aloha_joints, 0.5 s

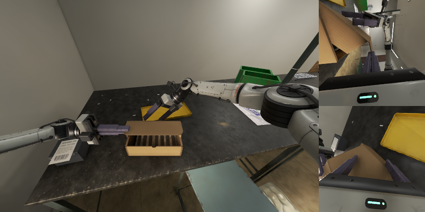R joints 94 14 -112 55 -36 55 -7, 595 31 117, -1 64 -77, 47 -67 -57, 110. L joints 77 64 -104 92 7 62 -27, 441 130 201, 0 -100 0, 4 0 100, 2. Torso joints 388. Base. Head 0 37. Camera 157 0 531, 80 0 -60, 0 -100 0
[1.342, 1.111, -1.814, 1.610, 0.122, 1.089, -0.468, 0.01, 1.637, 0.245, -1.948, 0.953, -0.631, 0.968, -0.125, 0.86, 0.388, 0.000, 0.000, 0.000, -0.001, 0.640]

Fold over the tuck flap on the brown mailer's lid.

[1.215, 1.078, -1.706, 1.547, 0.074, 1.107, -0.977, 0.00, 1.639, 0.246, -1.948, 0.954, -0.631, 0.969, -0.124, 0.86, 0.387, 0.000, 0.000, 0.000, 0.000, 0.640]
